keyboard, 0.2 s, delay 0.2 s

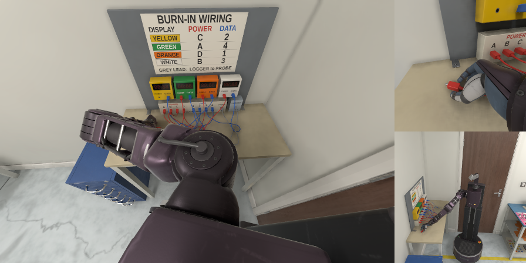R -315 598 532, -64 72 29, 41 0 91, 15, tips 13 20 104, 13 59 106, 5 36 62, -8 33 55, -18 33 50. Base. Head -78 52. Camera 609, 0 79 61, 100 0 0

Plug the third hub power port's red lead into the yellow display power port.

> x7 thumb 0 2 0 index 0 -3 0
